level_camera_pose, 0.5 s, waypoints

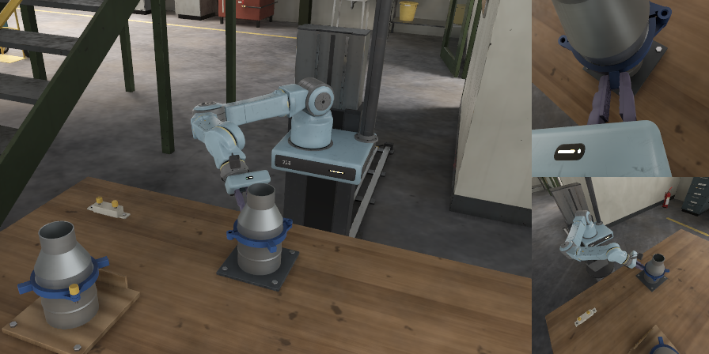R -30 599 986, 31 58 -76, -93 2 -37, 13. Camera 706, 1 46 89, 100 -3 0
R493650496531558424407502463013

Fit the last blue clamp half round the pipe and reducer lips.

R493650496531557424407502463026
